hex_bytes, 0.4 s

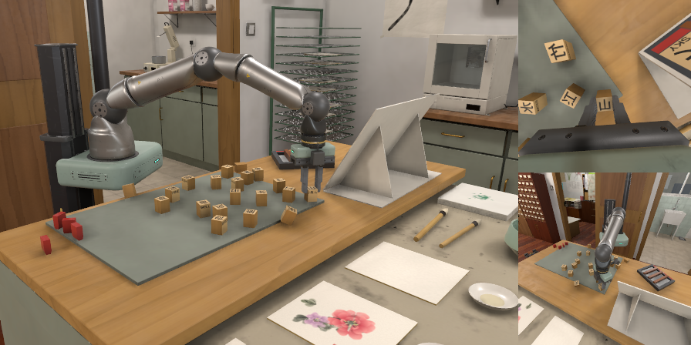R 147 422 1190, 0 100 1, 96 0 27, 27. Base. Camera 468, 0 30 95, 100 -1 0

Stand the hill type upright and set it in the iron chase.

88081657B800800800FFF800800800
